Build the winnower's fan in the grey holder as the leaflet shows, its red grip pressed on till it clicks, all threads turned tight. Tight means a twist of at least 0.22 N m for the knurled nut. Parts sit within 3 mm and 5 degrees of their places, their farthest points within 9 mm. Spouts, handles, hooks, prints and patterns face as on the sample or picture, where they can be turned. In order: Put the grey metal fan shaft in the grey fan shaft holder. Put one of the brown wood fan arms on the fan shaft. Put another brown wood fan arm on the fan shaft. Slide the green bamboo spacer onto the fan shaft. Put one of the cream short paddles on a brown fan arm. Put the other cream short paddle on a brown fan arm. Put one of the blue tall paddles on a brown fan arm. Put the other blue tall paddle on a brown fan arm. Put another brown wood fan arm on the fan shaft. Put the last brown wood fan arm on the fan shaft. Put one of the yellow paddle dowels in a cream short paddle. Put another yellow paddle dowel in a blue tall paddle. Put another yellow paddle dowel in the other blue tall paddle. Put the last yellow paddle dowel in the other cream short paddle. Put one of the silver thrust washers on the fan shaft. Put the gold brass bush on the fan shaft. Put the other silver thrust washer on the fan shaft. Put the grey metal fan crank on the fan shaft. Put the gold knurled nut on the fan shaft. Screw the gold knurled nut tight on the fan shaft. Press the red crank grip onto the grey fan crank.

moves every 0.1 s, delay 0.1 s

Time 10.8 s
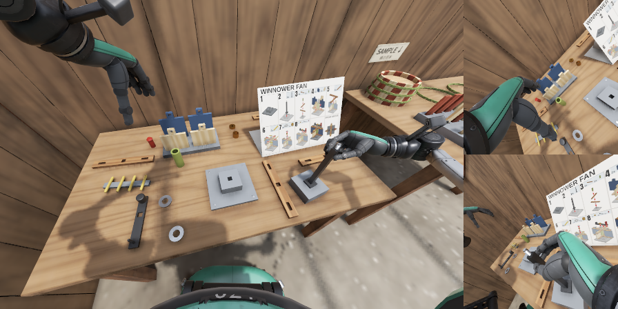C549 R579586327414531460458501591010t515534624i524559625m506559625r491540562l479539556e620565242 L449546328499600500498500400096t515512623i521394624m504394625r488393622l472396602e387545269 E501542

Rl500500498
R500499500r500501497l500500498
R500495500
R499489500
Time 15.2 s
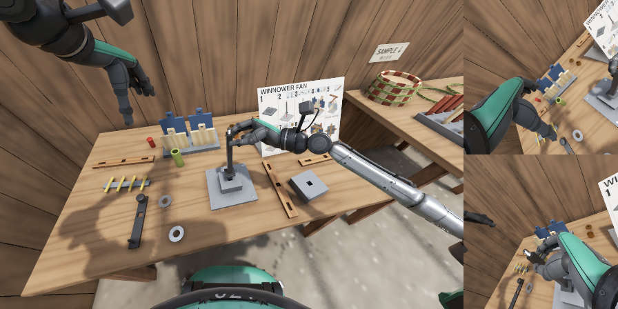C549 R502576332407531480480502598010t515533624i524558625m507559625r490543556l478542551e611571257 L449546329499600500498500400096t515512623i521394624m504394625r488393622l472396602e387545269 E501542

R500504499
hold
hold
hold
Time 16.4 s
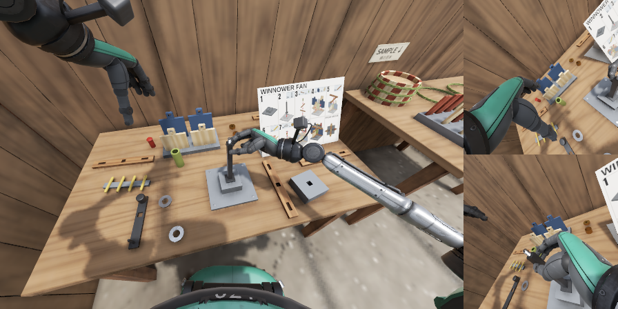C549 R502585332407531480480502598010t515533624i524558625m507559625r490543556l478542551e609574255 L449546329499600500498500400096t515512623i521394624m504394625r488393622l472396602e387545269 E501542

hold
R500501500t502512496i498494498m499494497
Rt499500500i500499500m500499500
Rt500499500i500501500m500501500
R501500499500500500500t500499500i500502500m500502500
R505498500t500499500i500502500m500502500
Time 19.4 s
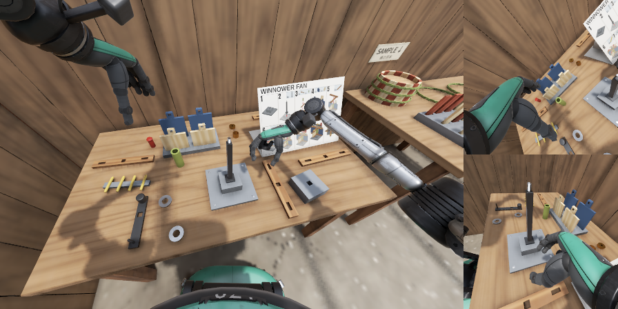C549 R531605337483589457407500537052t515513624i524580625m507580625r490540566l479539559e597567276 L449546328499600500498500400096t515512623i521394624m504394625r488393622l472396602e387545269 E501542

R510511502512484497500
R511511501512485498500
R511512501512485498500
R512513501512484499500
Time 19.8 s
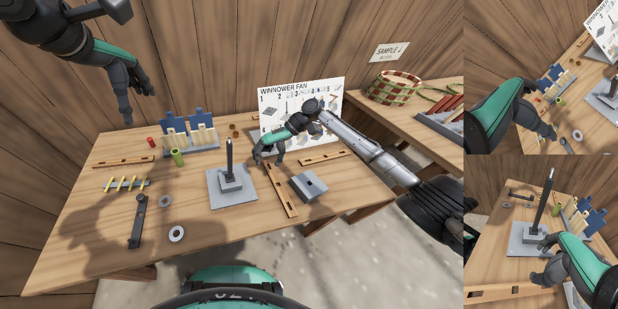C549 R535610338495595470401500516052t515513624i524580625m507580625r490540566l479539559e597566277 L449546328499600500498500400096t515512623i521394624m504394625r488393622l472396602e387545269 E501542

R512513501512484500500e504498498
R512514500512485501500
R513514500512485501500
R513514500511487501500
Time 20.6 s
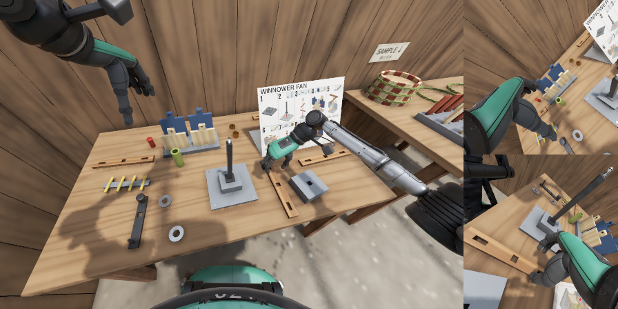C549 R545621340501600499402500478052t515513624i524580625m507580625r490540566l479539559e600567274 L449546328499600500498500400096t515512623i521394624m504394625r488393622l472396602e387545269 E501542

R502501500
hold
hold
R500500500
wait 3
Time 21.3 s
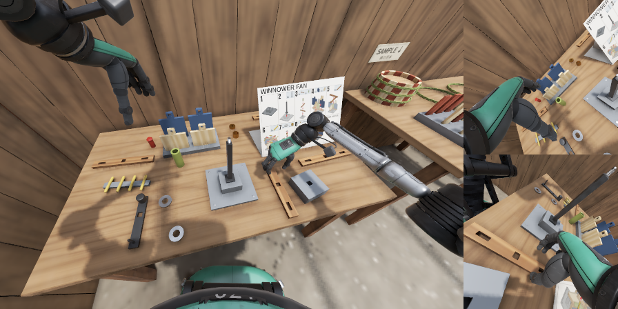C549 R546622340500600500403500477052t515513624i524580625m507580625r490540566l479539559e600568273 L449546328499600500498500400096t515512623i521394624m504394625r488393622l472396602e387545269 E501542

R500503500
R500507500
R500514500
R500519501500499500500
R499522501
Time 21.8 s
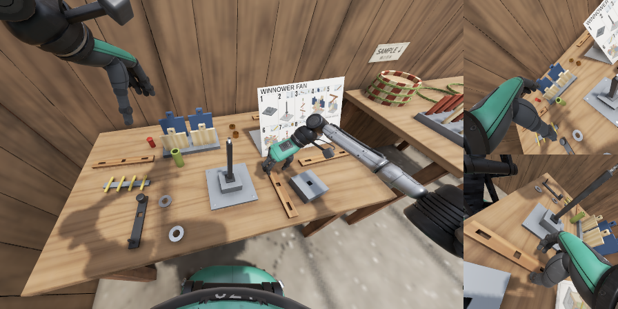C549 R546625340500600500403500477052t515513624i524580625m507580625r490540566l479539559e599569273 L449546328499600500498500400096t515512623i521394624m504394625r488393622l472396602e387545269 E501542

R500521500500500499500
R500517500
R500511500
hold
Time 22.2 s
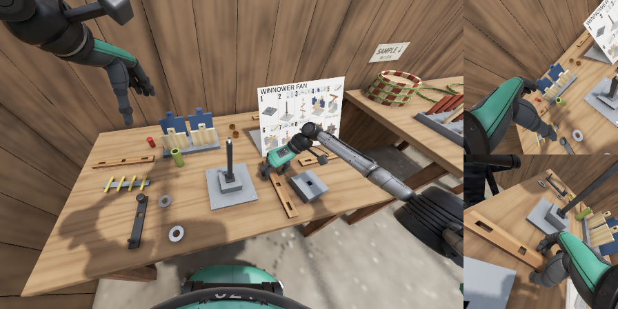C549 R546634340501600500403501476052t515513624i524580625m507580625r490540566l479539559e596571273 L449546328499600500498500400096t515512623i521394624m504394625r488393622l472396602e387545269 E501542

R500501499
hold
hold
Rt500506500i500494500m500495500
Rt500512500i500489500m500489500
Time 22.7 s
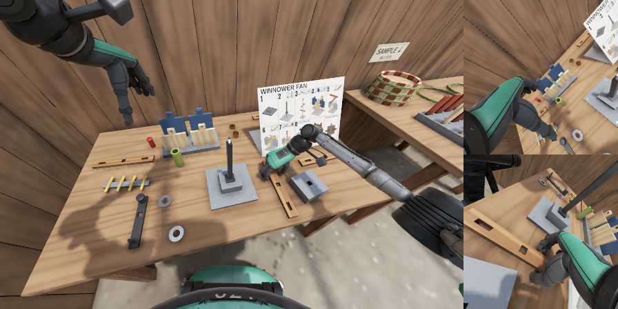C549 R546635340501600500403501476051t515513624i524579625m506580625r490540566l479539559e596572273 L449546328499600500498500400096t515512623i521394624m504394625r488393622l472396602e387545269 E501542

Rt500512500i500488500m500488500
Rt500510500i499495500m500493500
Rt500499500m500499500
Rt502517496i499491498m500492497r500500499l500500499
Rt504534487i498482494m499484493r500500497l500500497
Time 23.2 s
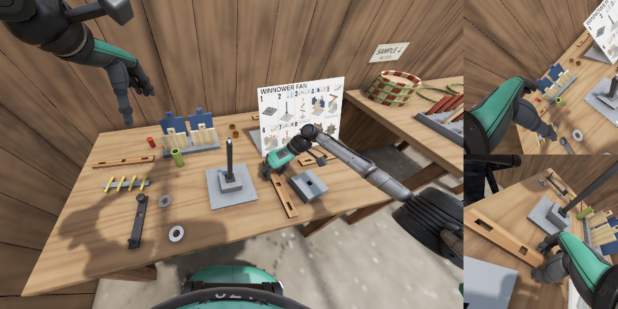C549 R546635340501600500403501476033t515522625i524570626m506570626r490540566l479539559e596571273 L449546329499600500498500400096t515512623i521394624m504394625r488393622l472396602e387545269 E501542

Rt506546478i497476491m499478490l501500497
Rt505544479r500500497
Rt505545479i497474491m499476490r500500497l501501498
Rt505543480i497475491m498477490l501501498
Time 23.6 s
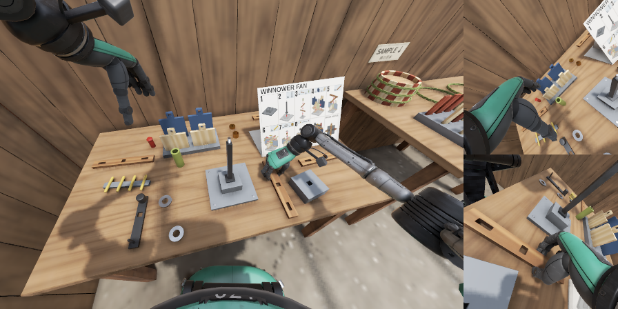C549 R546635340501600500403501476029t515525624i523569625m507569625r491540562l479539556e596572274 L449546328499600500498500400096t515512623i521394624m504394625r488393622l472396602e387545269 E501542

Rt504539483i498478493m498479492r500500497l500500498
Rt504534486i498481494m499483493l500500498
R500498500t503527491i499485496m501486495r499501497l500500498
R500493500t502525492i498486496m500487495l500501498
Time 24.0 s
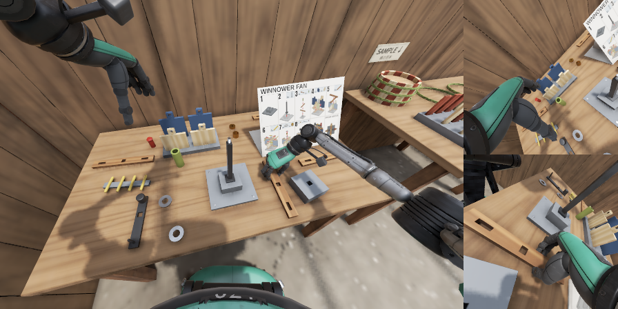C549 R546635340501600500403501476030t515524624i524569625m506569625r491540559l479540553e596571273 L449546328499600500498500400096t515512623i521394624m504394625r488393622l472396602e387545269 E501542

R500482500500502500500t502523493i498487497m500488496
R500471500500507500500t502522494m499489496r500501499l500501499
R499463496500513500500t502525492i499486496m499487495l500501499
R499460491500517500500t503530490i499484495m499486494r500501499e526487484
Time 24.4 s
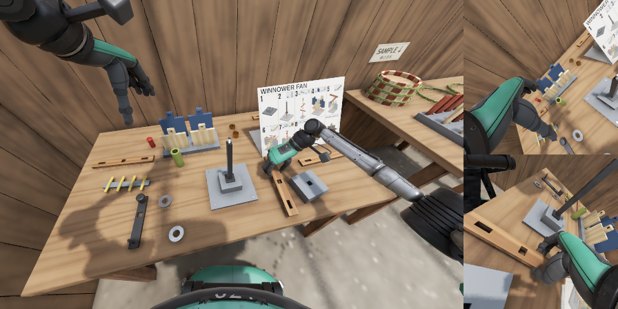C549 R546627340501600500402501483030t514523624i523569626m506569625r490541557l478541551e599570272 L449546328499600500498500400096t515512623i521394624m504394625r488393622l472396602e387545269 E501542

R497460485500519501500t503532489i498483495m500485495r500501499
R496462481500520501500t504535487i498482494m500484494r500501499
R494466479499520501500m499483494
R493468480499520500500
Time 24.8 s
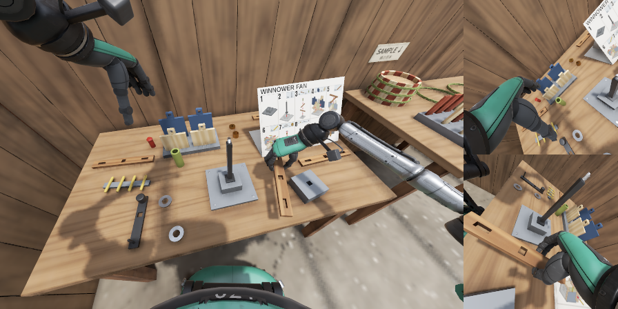C549 R545611334501600501400500510030t514524624i524568625m507569625r490542556l478542551e610565265 L449546329499600500498500400096t515512623i521394624m504394625r488393622l472396602e387545269 E501542

R491468483499520500500i497483495m499484494
R490468484500521500500t504533488
R490469486500521501500t503532489i498484495m500485494
R489469487499520501500t503531489i498484495
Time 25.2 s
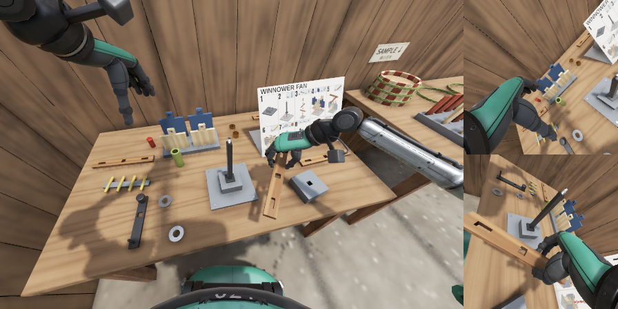C549 R541598327501600501407500538030t514524624i524568625m506568625r490543556l478542551e617559258 L449546328499600499498499400096t515512623i521394624m504394625r488393622l472396602e387545269 E501542

R488469490499520500500t503530490m499486495
R486468492499520500500i498485496
R484469494500521500500t503529490
R483469496500521500500
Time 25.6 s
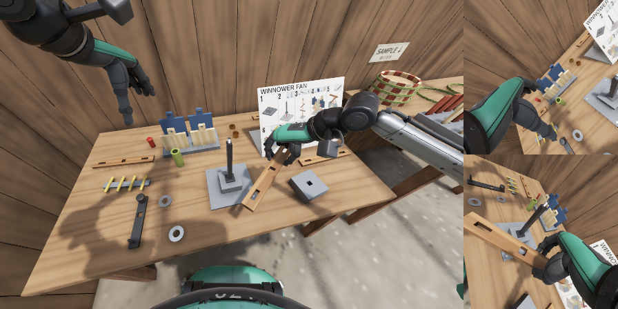C549 R536585323500600500422500562030t514523624i524568625m506569625r490543556l478542551e619555257 L449546329499600500498500400096t515512623i521394624m504394625r488393622l472396602e387545269 E501542

R481469499500520501500
R479469502499520501500t503528491m500487495
R476471506499520500500
R474472510500520500500i498486496
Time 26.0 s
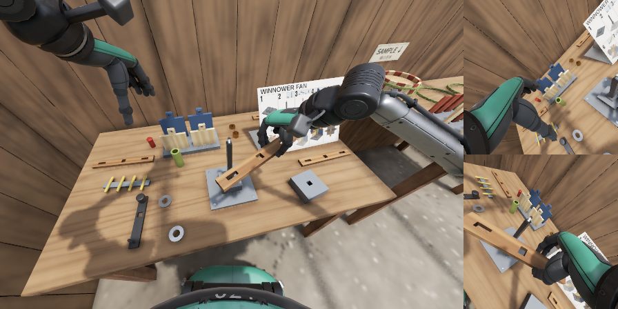C549 R528573323499600500443500582030t514523624i524568626m507569625r490543556l478542551e614556266 L449546329499600500498500400096t515512623i521394624m504394625r488393622l472396602e387545269 E501542

R472475515500520500500
R470480518500519500500e461491538
R473488519500516500500e465491531
R479497517500512500500
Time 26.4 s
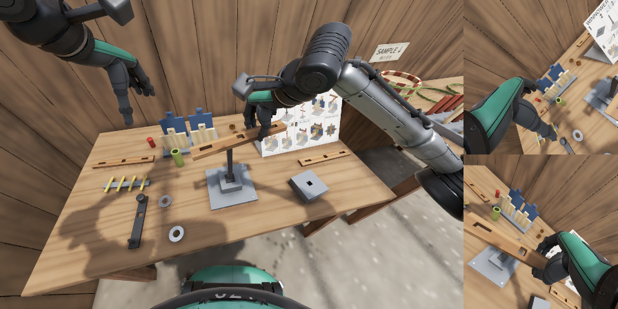C549 R516564330500600500467500594030t514523624i524568626m507569625r490543556l478542551e599554282 L449546329499600500498500400096t515512623i521394624m504394625r488393622l472396602e387545269 E501542

R487505512500508500500
R494508506
R499508501500502500500
R501505500
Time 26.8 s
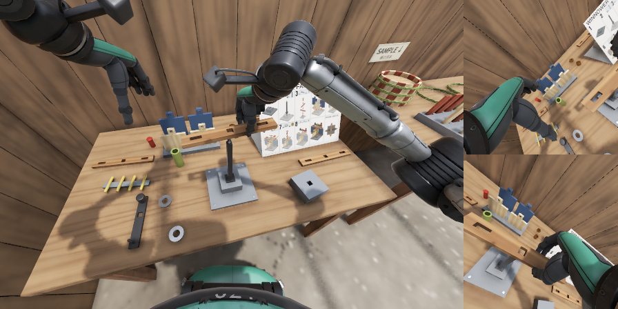C549 R511565334500600500477500597030t514523624i524568626m507569625r490543556l478542551e591553287 L449546328499600500498500400096t515512623i521394624m504394625r488393622l472396602e388545269 E501542

hold
R500500500
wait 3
R499502500500500502500
R499504500500501504500
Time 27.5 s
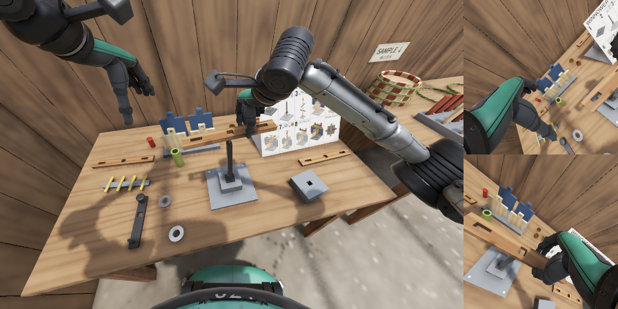C549 R511566334500600500477500597030t514523624i524568626m507569625r490543556l478542551e591554287 L449546328499600500498500400096t515512623i521394624m504394625r488393622l472396602e387545269 E501542

R499509500500501504500
R499513501500501503500
R499516500
R500517500
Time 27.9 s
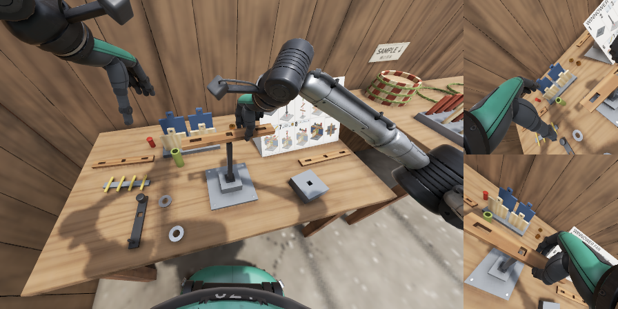C549 R511570334495600500478499598030t514523624i524568626m507569625r490543556l478542551e593556285 L449546328499600500498500400096t515512623i521394624m504394625r488393622l472396602e387545269 E501542

R500518500500500501500
R500520500
R500527499t504527492
R500535499
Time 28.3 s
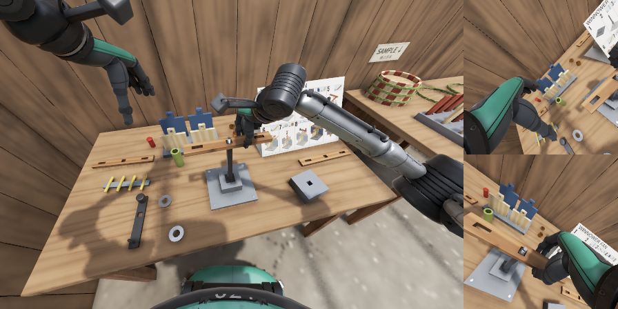C549 R511578334494600500478499598030t514523624i524568626m507569625r490543556l478542551e594560283 L449546328499600500498500400096t515512623i521394624m504394625r488393622l472396602e387545269 E501542

R500544500e505513488
R500549500
R500552500
R500551500t504529491
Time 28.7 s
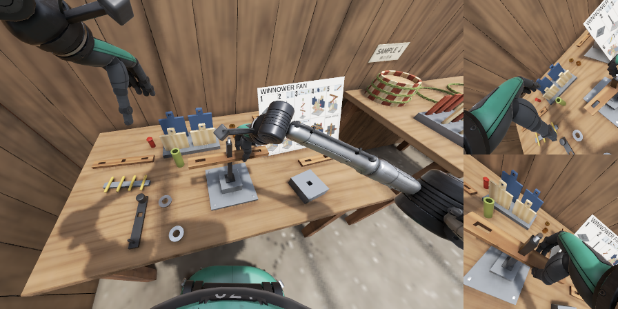C549 R511595334495600499478499598030t515523624i524568626m507568625r490543556l478542551e596566278 L449546328499600500498500400096t515512623i521394624m504394625r488393622l472396602e387545269 E501542

R500545500
R500537500t504530490i498485495
R500527500
R500519500
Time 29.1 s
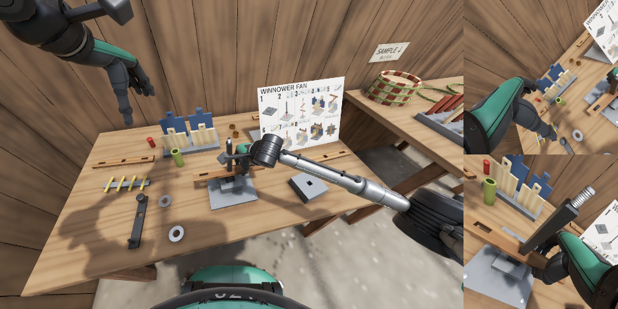C549 R511614334495600499478500598030t515523624i524568625m507568625r490543556l478542551e596572273 L449546328499600500498500400096t515512623i521394624m504394625r488393622l472396602e387545269 E501542

R500513499t504531489m499486495e500501499
R500510499t504532489i498484495
R500505500
Rm499485495
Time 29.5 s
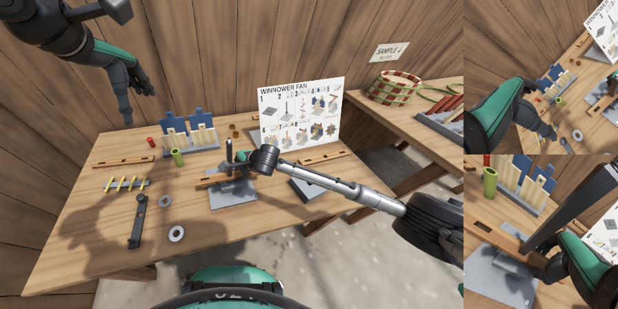C549 R511620334495600500478499598030t515523624i524568625m507568625r490543556l478542551e596573272 L449546328499600500498500400096t515512623i521394624m504394625r488393622l472396602e387545269 E501542

hold
hold
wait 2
Li501500500r500508501l500502501
Li502500500m501500500r500538496l502520507
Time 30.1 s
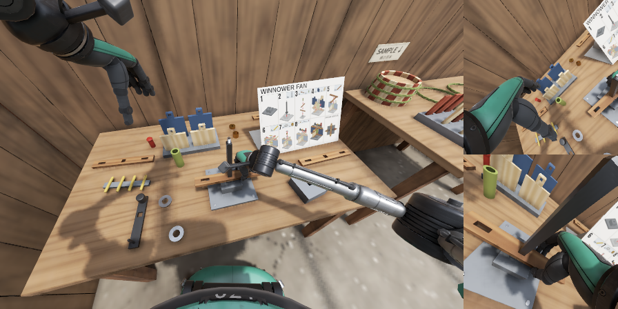C549 R511621334495600500478499598030t515523624i524568625m507568625r490543556l478542551e596574272 L449546328499600500498500400096t515512623i521394624m504394625r488393622l472396602e387545269 E501542

Li502500500m502500500r502562471l505551498
Lr502552450l507561471
Lr503524452l505539452
Ll502513463
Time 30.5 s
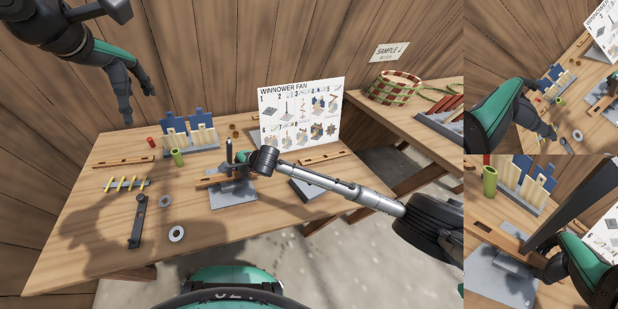C549 R511621334495600500478499598030t515523624i524568625m507568625r490543556l478542551e596574272 L449546328499600500498500400096t515512623i523394624m506394625r489456593l477449598e387545269 E501542

Ll500499486
Lr500500498l501500497
R500500500t502516496i499492498m499493498 L498501500t500495501i500509501m500506500l500499497
R500501500t501500500i500499500m500499500 L495504502t500489501i500514501m500511500
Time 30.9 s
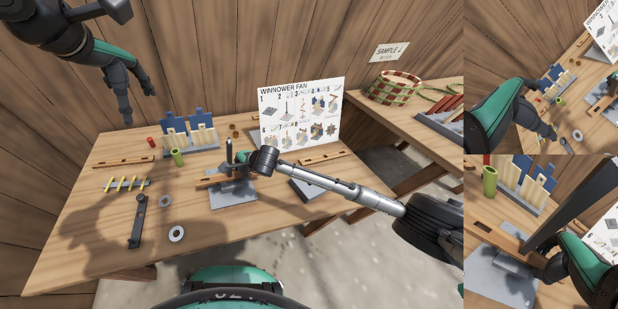C549 R511621334495600500478499598030t515523624i524568625m507568625r490543556l478542551e596574272 L449546328499600500498500400096t515512623i523394624m506394625r490460567l479462562e387545269 E501542

Rt500499500i500501500m500501500 L490510505t500489501i501513500m500512500
R500500499t500499500i500502500m500502500 L484518509t500487500i501511500m500512500
R500496499t500499500i500502500m500502500 L477525513t500488500i500512500m500512500
R500492500t500498500i500503500m500503500 L471531518t500488500i500506500m500512500
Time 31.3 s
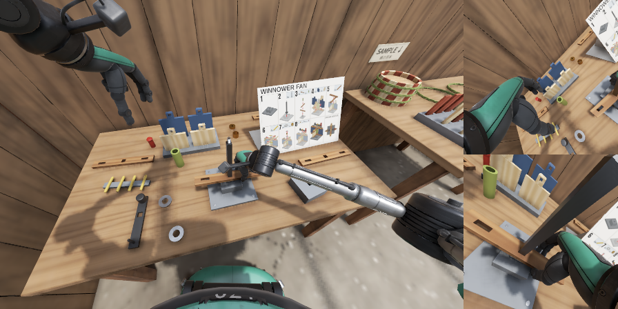C549 R511621334494600500478499598034t515521624i524570626m507570626r490543556l478542551e596574272 L445550330499600499498499400075t515499624i524411625m506408625r490460566l478461560e385546265 E501542

R501486501t500493500i500508500m500508500r500500503l500499503 L468534521t500495500i500505500m500505500
R503480501t500493500i500509500m500509500r500499504 L467535524500498500500t500496500i500502500m500504500
R510476501i499506500r500498507l501498506 L467534525t500497500i500503500r500500499
R521474501 L466534526501497500500t500486499i499507500m500507499r500500497l501500498
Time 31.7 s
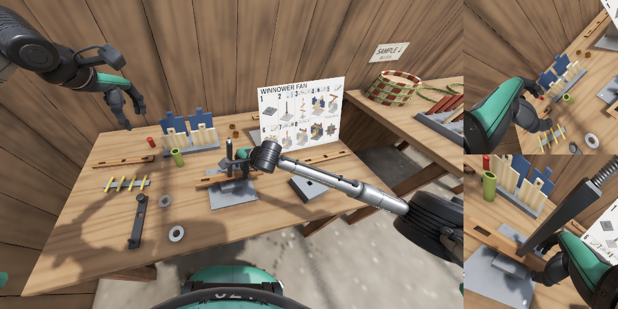C549 R511616334494600500478499598048t515515625i524578626m507578626r490542558l478541553e597572273 L433563339499600499499499400056t515489624i524419625m506418625r490460566l478461560e381547256 E501542

R531471500r500500503l500500503 L465533525501497500500t500498500i500501500m500502500r499500500l501500500
R539468498r500500502l500500502 L464532524501497500500t500503500i500498500m500499500r500500501
R540470497r500500502l500500502 L463532522501497500500l500500501
R537476498 L463533519501497500500t500503500
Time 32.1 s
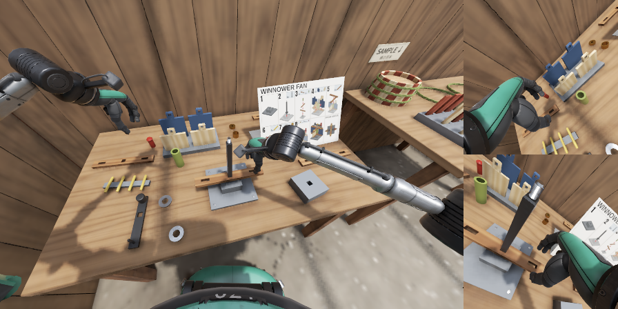C549 R523604334494600500478499598052t515513624i523580626m507580626r490541564l478540558e606566269 L418577349500600499502499400048t515484624i523422625m506421625r490460566l479461559e379548252 E501542

R528483499r500500501e520481487 L461534516500497500500
R519489500 L460534513500497500500e499501496
R510493500 L459534509501496500500
L459533506501496500500
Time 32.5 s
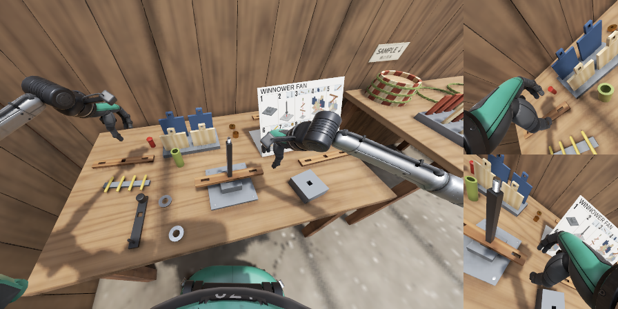C549 R535596334494600500478499598052t515513624i523580626m507580626r490541565l478539559e614558263 L402591356500600499506499400052t515487624i524420625m506420625r490460566l479461560e379550251 E501542

L459535502500497500500
L460536500500497500500
L460536498501497501500
L461536497501497501500
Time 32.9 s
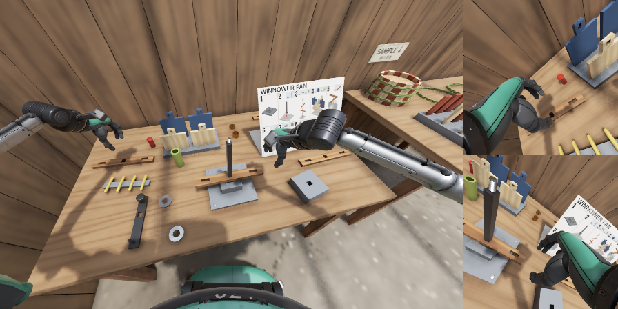C549 R536596334494600500478499598052t515513624i523580626m507580626r490541565l478539559e615557263 L385605357500600499511499401052t515487624i524420625m506420625r490460566l479461560e379552250 E501542

L464533497
L470528499500498500500
L478520501
L486513501
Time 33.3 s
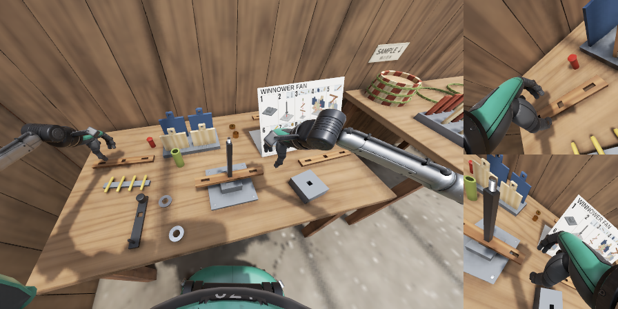C549 R536596334494600500478499598052t515513624i523580626m507580626r490541565l478539559e615557263 L370618356500600500514500401052t515487624i524420625m506420625r490460566l479461560e381556250 E501542

L493507501
L497502501
L499500501
hold
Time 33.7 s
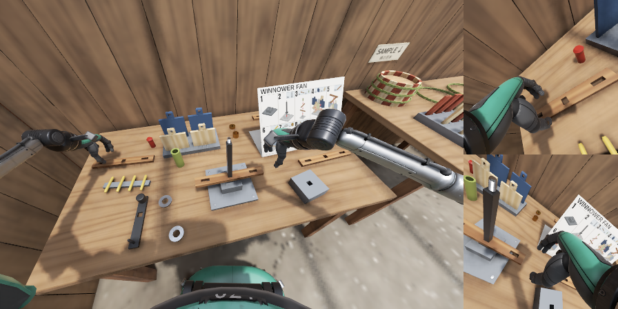C549 R536596334494600500478499598052t515513624i523580626m507580626r490541565l478539559e615557263 L366622357500600500515500401052t515487624i524420625m506420625r490460566l479461560e382558252 E501542

hold
hold
L500503499
L500507499
L501514500
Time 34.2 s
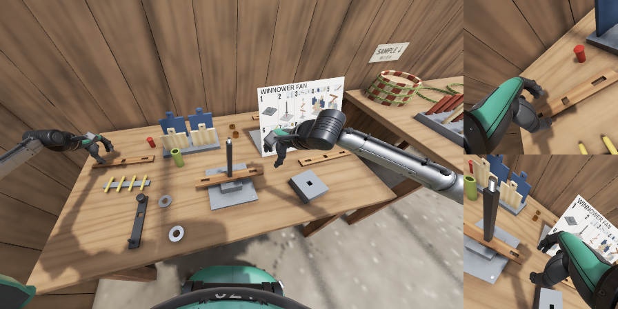C549 R536596334494600500478499598052t515513624i523580626m507580626r490541565l478539559e615557263 L366623357499600500515500401052t515487624i524420625m506420625r490460566l479461560e382558252 E501542

L501518501501500501500
L500521500
L500521500
L500516499
